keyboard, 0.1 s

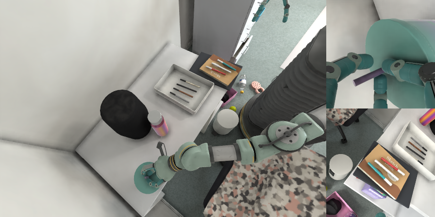R 425 557 700, -38 58 -72, -90 -5 43, 142, tips 0 -82 147, 71 41 147, -71 41 147. L -162 685 -10, -76 59 -27, 32 71 63, 16, tips 0 10 143, 16 -10 147, -16 -10 147. Camera 1541, -13 91 39, 99 14 0

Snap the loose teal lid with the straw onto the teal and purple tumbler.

L> f2 z12 thumb 0 1 0
